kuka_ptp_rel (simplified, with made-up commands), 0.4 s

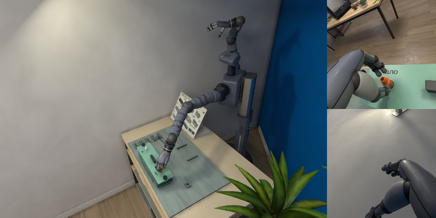R joints 163 12 -53 73 87 -104 35, 222 9 825, 68 7 -73, 59 54 60, 96, tips 15 -12 123, 21 106 124, 4 106 125, -13 107 122, -28 104 102. L joints 93 60 113 42 -89 -34 -19, 231 942 135, 15 10 -98, 3 -100 -9, 27, tips 15 -26 124, 24 -67 125, 6 -68 125, -10 -40 62, -22 -40 56. Torso joints 692. Base. Camera -393 1673 1219, 50 -68 -53, -84 -54 -10

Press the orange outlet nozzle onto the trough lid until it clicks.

R: PTP_REL {A1 -0.04, A2 0.18, A3 0.05, A4 0.13, A5 0.04, A6 -0.05, A7 -0.01}
L: PTP_REL {A1 13.13, A2 -5.55, A3 -9.59, A4 12.64, A5 2.37, A6 -2.37, A7 -8.81}
L: GRIP(45.4)
L: SET_thumb({thumb_x -0.2, thumb_y 11.4, thumb_z 0.0})
L: SET_index({index_x 0.0, index_y -12.4, index_z 0.0})
L: SET_middle({middle_x 0.0, middle_y -12.7, middle_z 0.1})
L: SET_ring({ring_x 0.1, ring_y -0.2, ring_z 3.2})
L: SET_little({little_x -0.3, little_y -0.7, little_z 2.9})
